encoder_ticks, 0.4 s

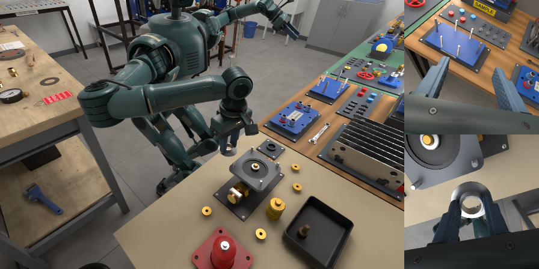R joints 115 74 -106 113 -80 94 65, 393 -349 917, 0 2 -100, -45 -89 -2, 31. L joints 123 92 -99 128 -111 64 40, 464 382 1047, 84 0 -55, 0 -100 -1, 60. Torso joints 281. Base. Camera 503 -777 1354, -31 67 -67, 90 43 1
3354,2892,847,3332,1140,3122,2789,31,3442,3100,924,3506,781,2778,2508,60,281,0,0,2048

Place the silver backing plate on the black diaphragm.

3323,2747,834,3107,1149,3092,2632,1,3442,3101,925,3507,782,2778,2508,60,281,0,0,2048
